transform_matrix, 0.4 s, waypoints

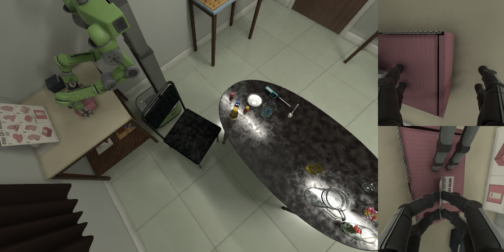R 483 -89 136, 45 -1 -89, 89 -2 45, 0, tips 18 -6 146, 18 5 146, -18 6 146, -18 -5 146. L 516 47 64, 3 -32 -95, 1 95 -32, 126, tips 19 74 147, 18 -74 147, -18 -74 146, -18 74 147. Base. Camera 97 1104 1092, -12 -34 -93, -78 61 -13
right matrix: 0.016 0.893 0.450 0.483 1.000 -0.015 -0.005 -0.089 0.002 0.450 -0.893 0.136; gripper: 0.000; thumb: 0.018 -0.006 0.146; index: 0.018 0.005 0.146; middle: -0.018 0.006 0.146; ring: -0.018 -0.005 0.146
left matrix: -1.000 0.007 0.027 0.516 -0.002 0.948 -0.319 0.047 -0.028 -0.319 -0.947 0.064; gripper: 0.126; thumb: 0.019 0.074 0.147; index: 0.018 -0.074 0.147; middle: -0.018 -0.074 0.146; ring: -0.018 0.074 0.147
base: 0.000 0.000 0.000

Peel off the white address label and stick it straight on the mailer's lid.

right matrix: 0.017 0.846 0.532 0.484 1.000 -0.015 -0.008 -0.088 0.002 0.533 -0.846 0.152; thumb: 0.018 0.005 0.140; index: 0.018 -0.013 0.136; middle: -0.018 -0.012 0.137; ring: -0.018 0.014 0.136
left matrix: -1.000 0.002 0.027 0.516 -0.006 0.951 -0.309 0.047 -0.026 -0.309 -0.951 0.062; index: 0.018 -0.071 0.148; middle: -0.018 -0.071 0.148; ring: -0.018 0.073 0.147
